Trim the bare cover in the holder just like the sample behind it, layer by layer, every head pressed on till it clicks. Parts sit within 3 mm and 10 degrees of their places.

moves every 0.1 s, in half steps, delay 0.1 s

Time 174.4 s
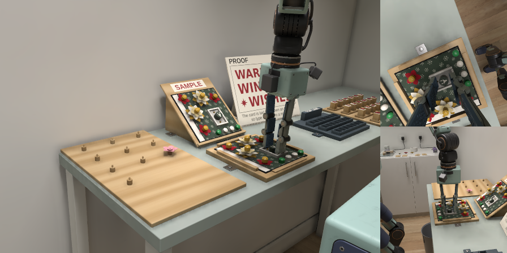C520 R553580454499600501553502415029e544447393

R500480500500498500540
R496468501500486500540
R492458498500470500540
R486446497500452500540
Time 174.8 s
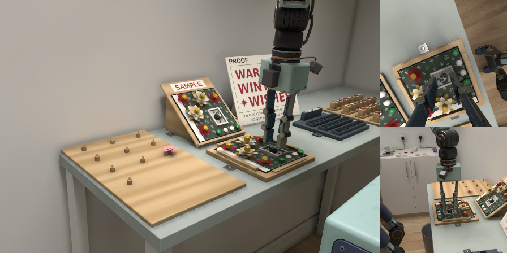C520 R553576453499600501556502417035e545445391

R484442496498438500540
R483442496499430498540
R484448496500432500540
R486454497500438500540
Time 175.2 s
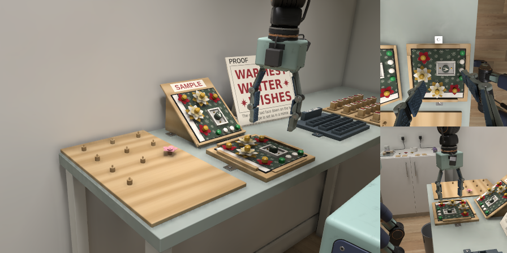C520 R550564453499600501586501449089e548438385

R492464500498450500535
R492474500498464500500
R494484499500478500500
R498494500500490500500
